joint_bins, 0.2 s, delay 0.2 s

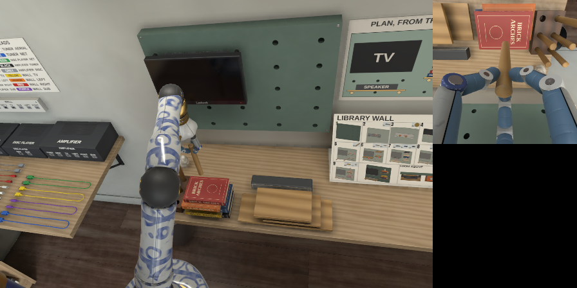R joints 31 26 47 77 -19 84 -45, 545 7 372, 3 0 -100, 50 87 1, 13, tips 0 -15 146, 12 7 146, -13 7 146. Torso joints 485. Base. Camera -135 -381 1186, 63 27 -73, 20 -96 -18

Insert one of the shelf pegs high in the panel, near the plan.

155 115 128 137 139 104 103 0 128 128 128 128 128 128 128 128 128 128 128 128 128
